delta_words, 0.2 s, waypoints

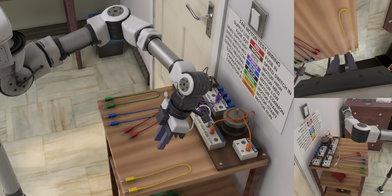R 33 861 749, -39 92 -9, 24 1 -97, 24. Base. Camera 1802, 0 68 74, 100 1 0

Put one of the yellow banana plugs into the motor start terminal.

R left 23 down 22 near 29 tipnear 4 cw 1 tipleft 17 B500500500
